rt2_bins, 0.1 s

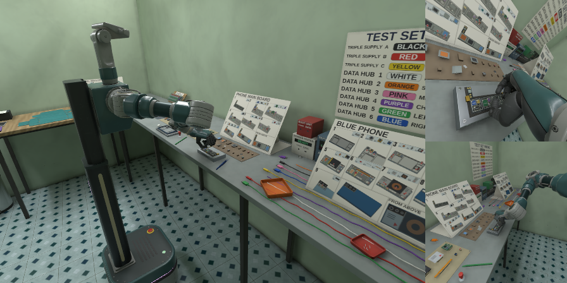R 431 -228 46, 22 -16 -96, 75 -60 27, 5, tips 17 33 106, 18 61 108, 6 44 74, -10 40 66, -22 39 59. Base. Camera -192 -1189 565, 51 76 -39, 82 -58 -5

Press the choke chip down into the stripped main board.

0 127 128 128 125 125 113 244 128 128 128 128 128 128 128 128 128 128 128 128 128 128 128 128 128 128
